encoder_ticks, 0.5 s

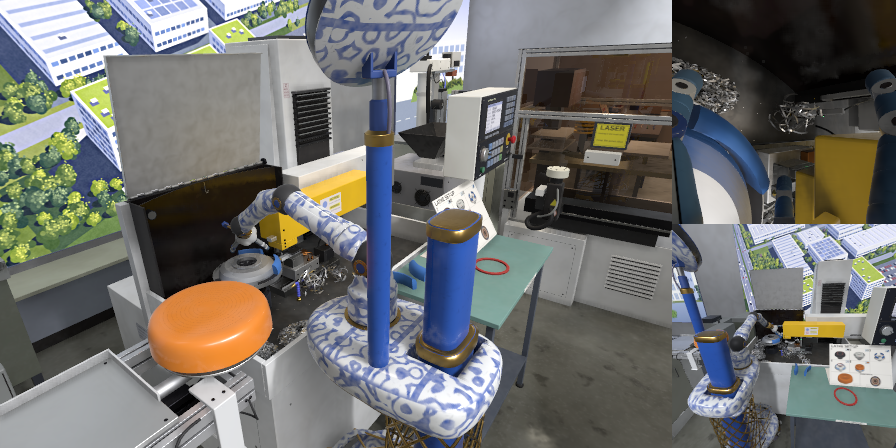R joints 2 64 -2 61 105 -32 -19, 809 -169 243, 59 -56 -59, -38 -83 41, 142, tips 0 -82 147, 71 41 147, -71 42 146. Torso joints 558. Base. Camera -492 808 947, 59 -71 -38, -78 -63 -4
2066,2781,2020,2748,3240,1688,1837,142,0,-82,147,71,41,147,-71,42,146,558,0,0,2048

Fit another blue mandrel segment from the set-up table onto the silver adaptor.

1988,2567,1927,3103,3058,1740,2103,142,0,-81,147,71,41,147,-71,41,147,558,0,0,2048
